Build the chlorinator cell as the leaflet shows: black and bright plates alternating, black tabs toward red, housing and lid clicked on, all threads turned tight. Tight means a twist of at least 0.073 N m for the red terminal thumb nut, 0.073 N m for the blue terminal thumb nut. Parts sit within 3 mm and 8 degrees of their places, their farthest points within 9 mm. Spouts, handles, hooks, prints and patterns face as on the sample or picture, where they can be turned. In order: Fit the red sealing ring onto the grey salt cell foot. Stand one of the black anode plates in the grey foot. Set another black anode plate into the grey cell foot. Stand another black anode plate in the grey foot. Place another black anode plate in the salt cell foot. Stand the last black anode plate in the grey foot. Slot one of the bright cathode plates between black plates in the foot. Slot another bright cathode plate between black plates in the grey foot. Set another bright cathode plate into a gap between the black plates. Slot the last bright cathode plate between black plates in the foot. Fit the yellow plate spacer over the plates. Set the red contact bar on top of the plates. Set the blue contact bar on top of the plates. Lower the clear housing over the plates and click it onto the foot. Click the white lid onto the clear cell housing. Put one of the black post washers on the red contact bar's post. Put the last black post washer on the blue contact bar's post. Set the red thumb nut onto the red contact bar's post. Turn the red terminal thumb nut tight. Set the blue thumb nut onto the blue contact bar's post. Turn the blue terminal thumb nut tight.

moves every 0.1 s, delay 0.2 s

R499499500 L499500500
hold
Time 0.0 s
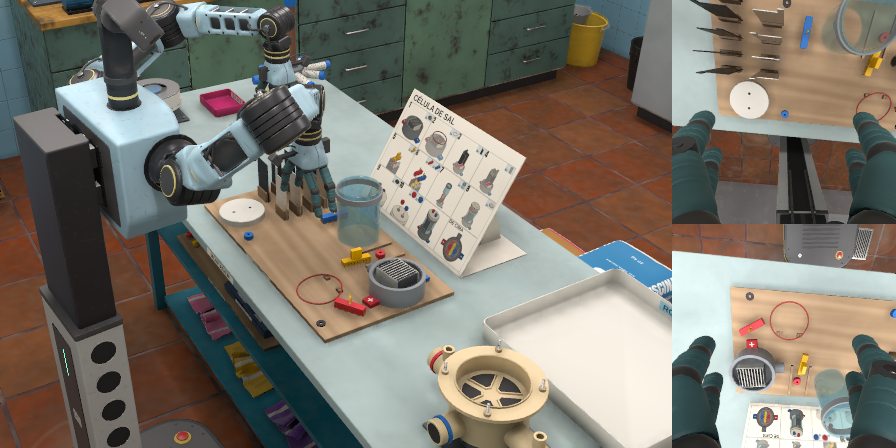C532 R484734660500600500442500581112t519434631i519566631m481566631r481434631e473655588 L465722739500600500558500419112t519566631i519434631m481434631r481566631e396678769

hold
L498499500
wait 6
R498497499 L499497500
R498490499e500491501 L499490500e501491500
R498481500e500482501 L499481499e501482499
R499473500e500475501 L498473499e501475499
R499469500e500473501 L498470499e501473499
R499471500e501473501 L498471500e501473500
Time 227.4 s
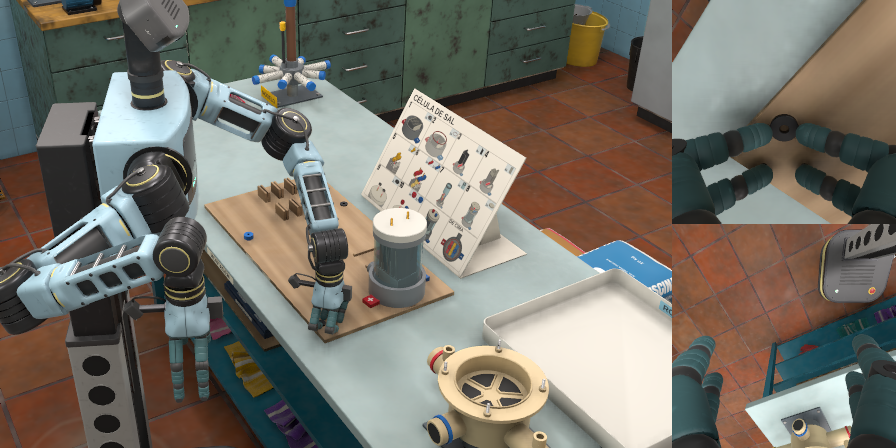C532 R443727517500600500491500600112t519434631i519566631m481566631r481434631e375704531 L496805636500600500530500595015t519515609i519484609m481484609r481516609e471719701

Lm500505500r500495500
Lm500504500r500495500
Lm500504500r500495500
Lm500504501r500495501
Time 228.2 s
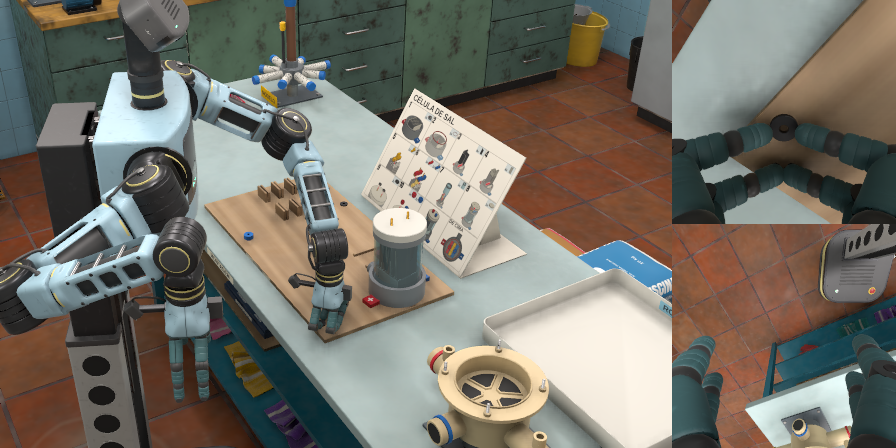C532 R443727517500600500491500600112t519434631i519566631m481566631r481434631e375704531 L496805636500600500530500595014t519515609i519484609m481493609r481507609e471719701

L499495501e503494500
L499490501
L499482501t500498499i500504499m500504498r500496498
L501475502
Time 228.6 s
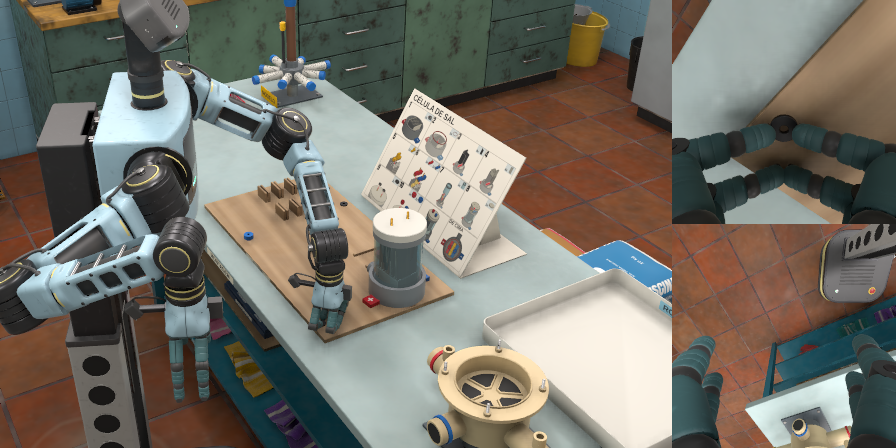C532 R443727517500600500491500600112t519434631i519566631m481566631r481434631e375704531 L496805636500600501530500595011t519513608i519486608m481494608r481506608e472718701

L505465505500501500500t500497499i500504498
L511456508500502500500
L516447511500504500500i500505497
L519441513500505500500t500497498
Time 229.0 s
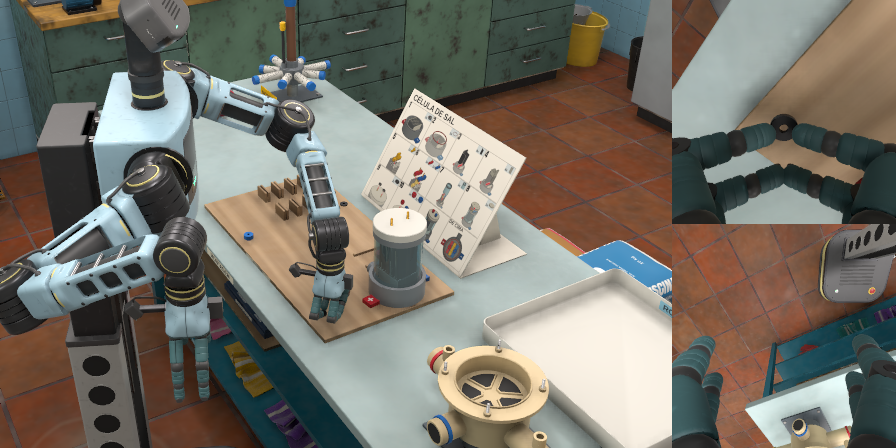C532 R443727517500600500491500600112t519434631i519566631m481566631r481434631e375704531 L497797637500600500530500595010t519513608i519486608m481494608r481506608e473714703

L521438515500505500500
L522436515500505500500
L522436515500505500500
L524437516500505501500
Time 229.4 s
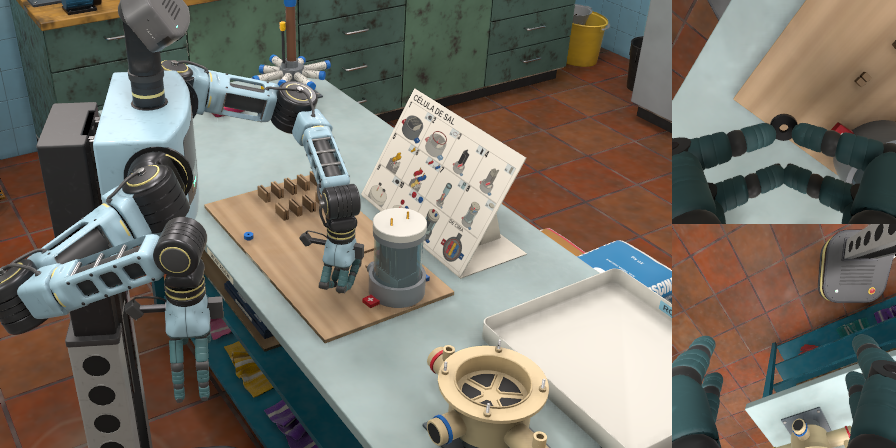C532 R443727517500600500491500600112t519434631i519566631m481566631r481434631e375704531 L503779641500600500535500594010t519513609i519487608m481494608r481506608e475706709

L531446521500505501500
L540456527500505501500
L547467531500505500500
L551474533500505500500
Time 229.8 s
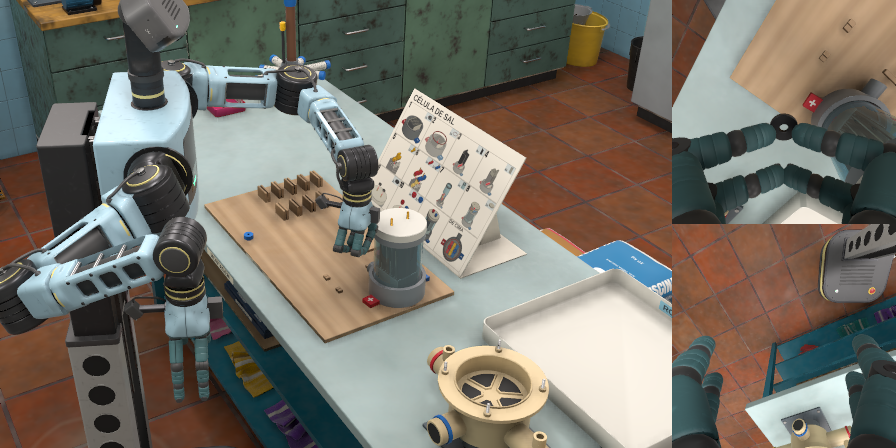C532 R443727517500600500491500600112t519434631i519566631m481566631r481434631e375704531 L512760646500600500540500592010t519513609i519487608m481494608r481506608e476696713

L549480533500505499500
L545485530500504499500
L535490524500503499500
L526494518
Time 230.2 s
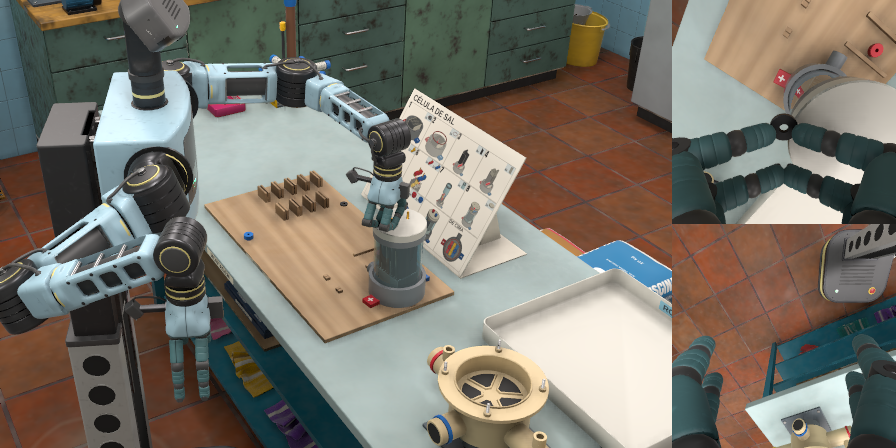C532 R443727517500600500490500600112t519434631i519566631m481566631r481434631e375704531 L528752656499600499545501589010t519513609i519487608m481494608r481506608e477692713

L515497512
L507498506
L502499503
hold
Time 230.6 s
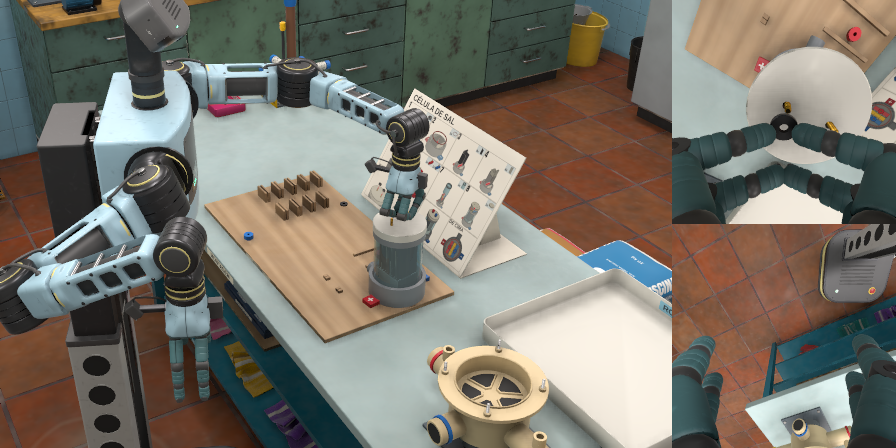C532 R443727517500600500491500600112t519434631i519566631m481566631r481434631e375704531 L536750661499600499547501588010t519513609i519487608m481494608r481506608e477691711

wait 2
L498500502
L496501503
L494501504
L493502504501501500500
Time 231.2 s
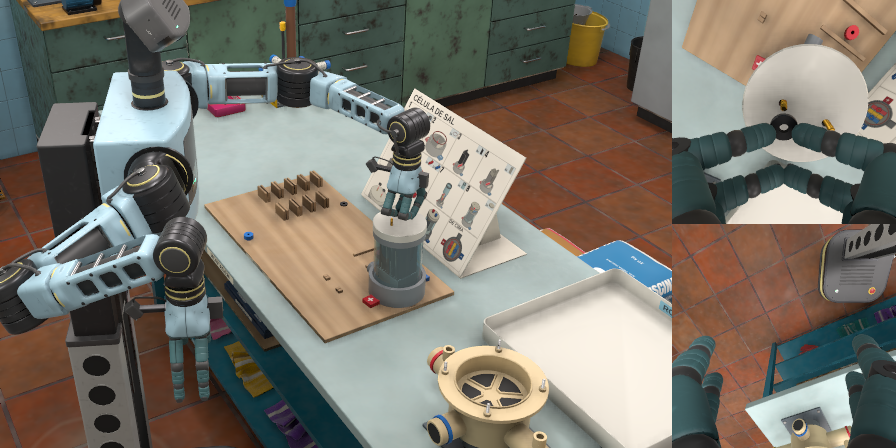C532 R443727517500600500491500600112t519434631i519566631m481566631r481434631e375704531 L536750661500600500547500588010t519513609i519487608m481494608r481506608e477691711

L493503503
L495504503
L496506502500500500500
L498507502
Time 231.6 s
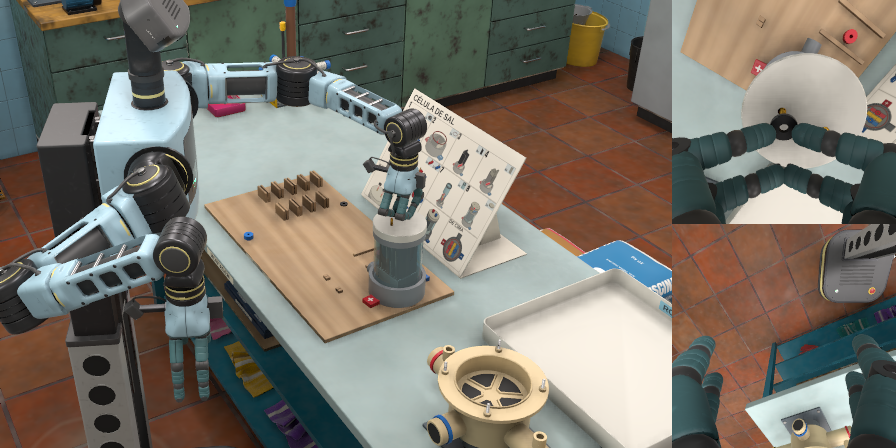C532 R443727517500600500491500600112t519434631i519566631m481566631r481434631e375704531 L535751662500600500547500588010t519513609i519487608m481494608r481506608e477691712

L498507501
L498507501
L498507501
L499508501
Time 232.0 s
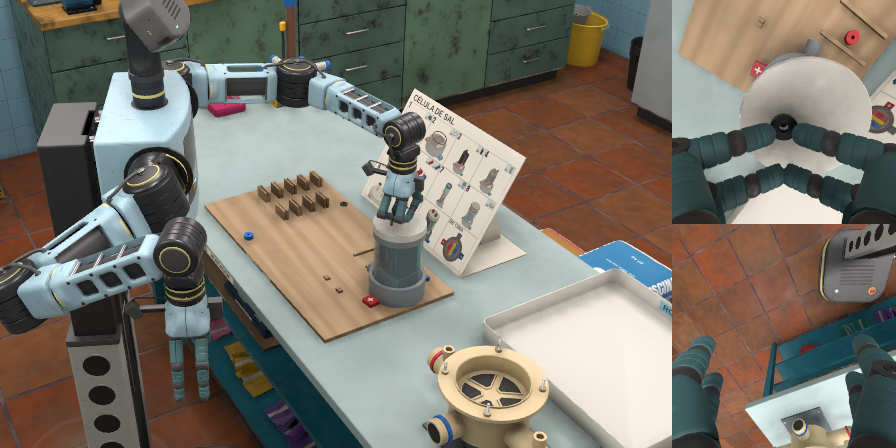C532 R443727517500600500491500600112t519434631i519566631m481566631r481434631e375704531 L534753663500600500547500588010t519513609i519487608m481494608r481506608e477692713

L499508501
L499507501
L499507501
L499506501
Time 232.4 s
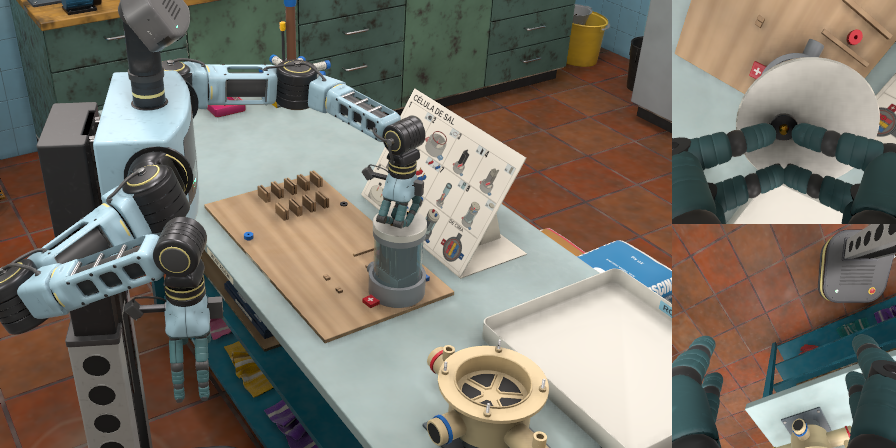C532 R443727517500600500491500600112t519434631i519566631m481566631r481434631e375704531 L534755663500600500547500588010t519513609i519487608m481494608r481506608e477693713

L499505501
hold
L499499501
hold
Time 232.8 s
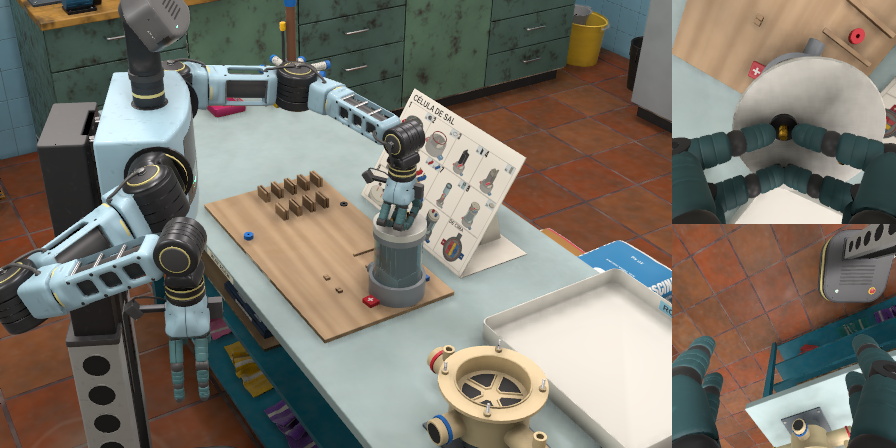C532 R443727517500600500491500600112t519434631i519566631m481566631r481434631e375704531 L534757663500600500547500588010t519513608i519486608m481494608r481506608e477694712

hold
hold
L498499501
hold
Lt500497499
